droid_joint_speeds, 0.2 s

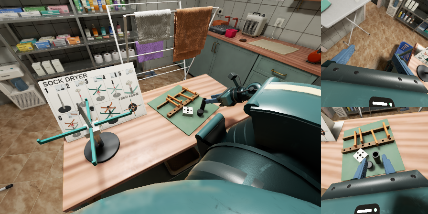R joints 113 134 -121 104 -79 37 -40, 286 -602 117, 76 -1 -65, -1 -100 0, 42. L joints 59 121 -54 138 -108 44 47, 375 445 327, 76 14 -63, 18 -98 0, 110. Torso joints 471. Base. Head -43 44. Camera 89 -57 554, 53 -50 -69, -69 -73 0

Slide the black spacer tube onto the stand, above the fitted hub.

[0.06, -0.06, -0.10, -0.08, 0.00, -0.05, -0.03, 0.62, 0.00, -0.01, 0.00, 0.00, 0.00, 0.00, 0.00, 0.00, 0.000, 0.000, 0.000, 0.00, 0.00, 0.00]
